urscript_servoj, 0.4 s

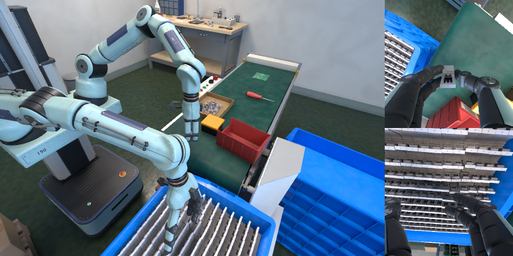R joints -15 77 -6 33 -40 73 -91, 859 -61 765, 26 -2 -97, 0 100 -2, 100, tips 0 -114 163, 15 16 178, -15 0 171. L joints 14 46 31 81 -67 79 -46, 686 210 845, 4 -3 -100, -60 80 -4, 17, tips 0 20 176, 15 -19 178, -15 -20 178. Torso joints 395. Camera 998 -307 1381, -39 67 -64, 85 53 3
servoj([-0.2584, 1.3421, -0.1122, 0.5703, -0.6935, 1.2661, -1.5934]) # right
rq_move(87) # right
set_thumb([0.000, -0.114, 0.163]) # right
set_index([0.015, 0.016, 0.178]) # right
set_middle([-0.015, 0.000, 0.171]) # right
servoj([0.2427, 0.8007, 0.5364, 1.4052, -1.1663, 1.3740, -0.7973]) # left
rq_move(226) # left
set_thumb([0.000, 0.020, 0.176]) # left
set_index([0.015, -0.019, 0.178]) # left
set_middle([-0.015, -0.020, 0.178]) # left
set_torso([0.395])

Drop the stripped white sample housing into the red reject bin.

servoj([-0.2598, 1.3501, -0.1154, 0.5326, -0.6977, 1.3028, -1.6165]) # right
rq_move(86) # right
set_thumb([0.000, -0.116, 0.163]) # right
set_index([0.015, 0.017, 0.178]) # right
rq_move(251) # left
set_thumb([0.000, -0.003, 0.166]) # left
set_index([0.015, -0.002, 0.172]) # left
set_middle([-0.015, -0.002, 0.172]) # left
